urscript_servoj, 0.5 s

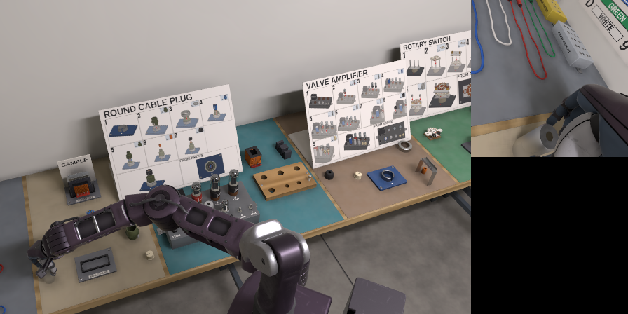R joints 87 15 -111 53 67 -47 60, 687 -84 54, -1 0 -100, 100 -9 -1, 25, tips 13 14 104, 12 65 105, 5 36 62, -9 34 56, -18 33 50. Torso joints 683. Base. Camera -17 393 1162, 25 -68 -69, -92 -38 4
servoj([1.5142, 0.2564, -1.9371, 0.9288, 1.1767, -0.8226, 1.0507])
rq_move(177)
set_thumb([0.013, 0.014, 0.104])
set_index([0.012, 0.065, 0.105])
set_middle([0.005, 0.036, 0.062])
set_ring([-0.009, 0.034, 0.056])
set_little([-0.018, 0.033, 0.050])
set_torso([0.683])
set_base([0.000, 0.000, 0.0000])

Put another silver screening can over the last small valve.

servoj([1.4946, 0.2477, -1.9377, 0.9104, 1.1617, -0.8072, 1.0568])
rq_move(211)
set_thumb([0.013, 0.021, 0.104])
set_index([0.012, 0.058, 0.105])
set_ring([-0.009, 0.033, 0.056])
